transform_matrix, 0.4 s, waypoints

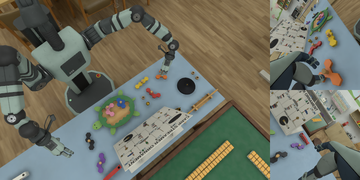R 459 -322 959, 0 0 -100, 100 0 0, 81, tips 13 -11 103, 20 89 104, 5 90 105, -8 33 56. L 505 412 781, 1 0 -100, -39 92 0, 26, tips 12 -20 105, 20 -59 105, 6 -59 105, -8 -34 56. Base. Camera 732 -116 1797, -25 27 -93, 73 68 0
right matrix: 0.000 1.000 -0.002 0.459 1.000 0.000 0.000 -0.322 0.000 -0.002 -1.000 0.959; gripper: 0.081; thumb: 0.013 -0.011 0.103; index: 0.020 0.089 0.104; middle: 0.005 0.090 0.105; ring: -0.008 0.033 0.056
left matrix: -0.921 -0.390 0.013 0.505 -0.390 0.921 0.002 0.412 -0.013 -0.003 -1.000 0.781; gripper: 0.026; thumb: 0.012 -0.020 0.105; index: 0.020 -0.059 0.105; middle: 0.006 -0.059 0.105; ring: -0.008 -0.034 0.056
base: 0.000 0.000 0.000

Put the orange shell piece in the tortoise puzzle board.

right matrix: 0.000 1.000 -0.002 0.459 1.000 0.000 0.001 -0.322 0.001 -0.002 -1.000 0.959; thumb: 0.013 -0.010 0.103; index: 0.019 0.089 0.104; ring: -0.008 0.033 0.055
left matrix: -0.921 -0.390 0.013 0.505 -0.390 0.921 0.002 0.409 -0.013 -0.003 -1.000 0.750; index: 0.020 -0.058 0.105
